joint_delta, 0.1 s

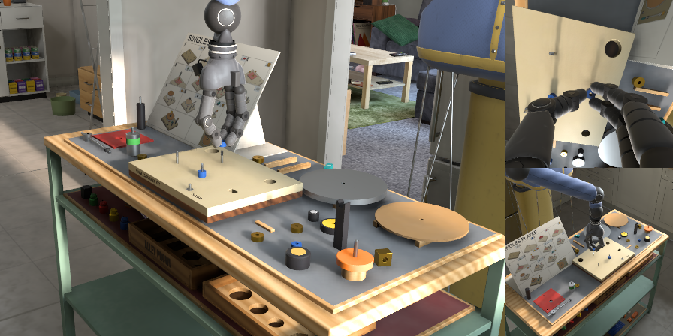R joints 106 37 -126 105 -62 5 -31, 743 -244 113, 0 0 -100, -99 -11 0, 4, tips 0 -15 177, 15 12 178, -15 11 178. Torso joints 820. Base. Camera 1512 809 500, -60 -73 -33, -78 62 3

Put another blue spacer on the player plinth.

R498494498496496502501496t500505498i500496499m500497499
